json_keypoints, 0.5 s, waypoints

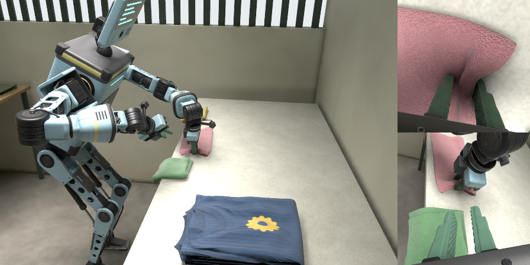R 456 -275 979, 39 75 -54, 81 0 58, 20. L 543 -88 817, 2 20 -98, -1 -98 -20, 27. Base. Camera 729 -1481 1540, -11 90 -41, 99 12 0
{"right": {"points": [409.4, -364.8, 1044.1, 439.4, -275.4, 967.2, 471.9, -275.3, 990.4]}, "left": {"points": [540.5, -112.2, 934.2, 542.4, -111.1, 812.0, 542.7, -65.4, 821.3]}, "base": [0.0, 0.0, 0.000]}

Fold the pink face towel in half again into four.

{"right": {"points": [409.6, -364.8, 1044.1, 439.6, -275.4, 967.2, 472.2, -275.3, 990.4]}, "left": {"points": [541.0, -111.7, 933.1, 543.1, -96.6, 813.4, 543.3, -71.9, 819.2]}, "base": [0.2, 0.1, 0.000]}
